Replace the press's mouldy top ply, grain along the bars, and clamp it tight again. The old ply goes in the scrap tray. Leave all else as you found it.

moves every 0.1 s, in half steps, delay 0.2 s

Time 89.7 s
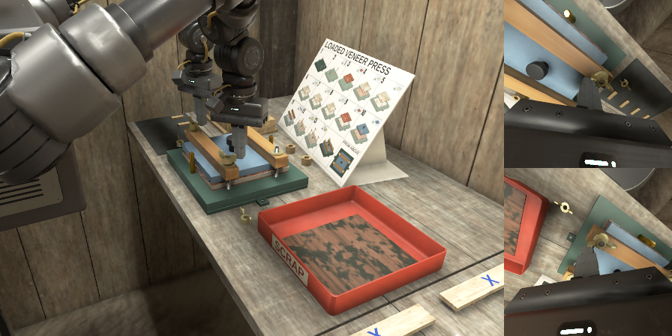C528 R493605450500600501405500531000e503500399 L468605496500600501421500561000e430510537

R442500499500454500500 L446500518498454499500
R445500522500454500500e470488535 L455500539497454501500
R459500541500456500500 L475500553499456502500
R479498554500456500500 L500500556500456500500
R504500556499456502500 L523500549500456500500
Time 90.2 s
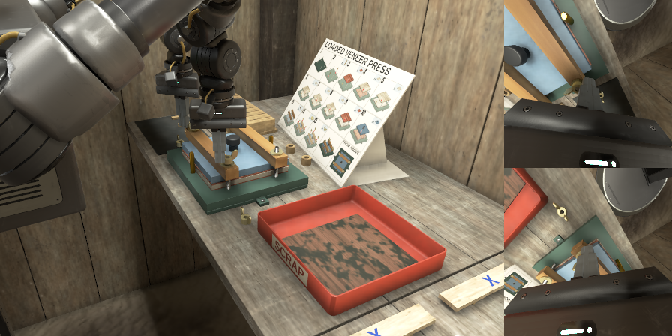C528 R482605448501600500400501493000e500496400 L457605498500600500404500528000e424509542

R528500551499454502500 L543502538500454500500
R547502533500456500500 L553502518502454501500
R557500514502456501500 L559500495502456501500
R557500489502456501500 L552500470500456500500
R549500467500454500500 L536500452500456500500e543498466
